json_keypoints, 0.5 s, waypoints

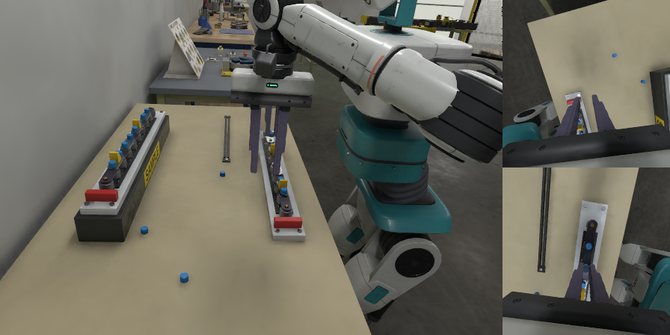R 330 -99 79, 0 0 -100, -100 -9 0, 14. L 355 339 187, 0 1 -100, 100 0 0, 29. Base. Camera 372 912 479, 1 -89 -46, -100 -4 5
{"right": {"points": [330.1, -98.4, 199.0, 347.2, -97.1, 79.0, 313.2, -100.3, 78.9]}, "left": {"points": [354.9, 338.5, 306.6, 379.2, 339.1, 186.6, 330.4, 339.3, 186.6]}, "base": [0.0, 0.0, 0.000]}

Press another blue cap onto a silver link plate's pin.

{"right": {"points": [332.0, -99.5, 196.6, 342.4, -98.7, 76.6, 322.2, -100.5, 76.6]}, "left": {"points": [354.7, 338.7, 306.5, 379.1, 339.1, 186.5, 330.2, 339.4, 186.5]}}
